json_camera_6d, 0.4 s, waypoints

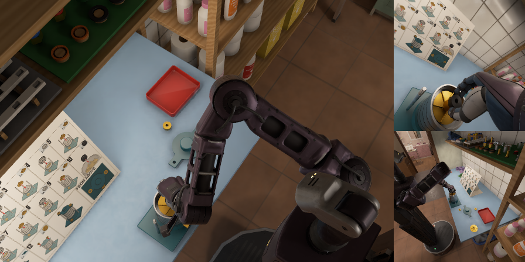R -72 180 1165, -1 41 91, -57 -75 33, 30, tips 12 19 104, 20 61 106, 5 60 106, -8 34 55, -18 33 49. Base. Camera 1305, 1 -41 -91
{"arm": {"position": [-0.072, 0.180, 1.165], "rotation": [-0.821, 0.519, -0.237, -0.570, -0.752, 0.332], "gripper": 0.030, "thumb": [0.012, 0.019, 0.104], "index": [0.020, 0.061, 0.106], "middle": [0.005, 0.060, 0.106], "ring": [-0.008, 0.034, 0.055], "little": [-0.018, 0.033, 0.049]}, "base": [0.000, 0.000, 0.000]}

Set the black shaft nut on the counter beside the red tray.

{"arm": {"position": [-0.072, 0.182, 1.164], "rotation": [-0.829, 0.507, -0.235, -0.559, -0.758, 0.337], "gripper": 0.027, "thumb": [0.013, 0.021, 0.104], "index": [0.020, 0.057, 0.106], "middle": [0.005, 0.057, 0.106], "ring": [-0.008, 0.034, 0.055], "little": [-0.017, 0.033, 0.050]}, "base": [0.000, 0.000, 0.000]}
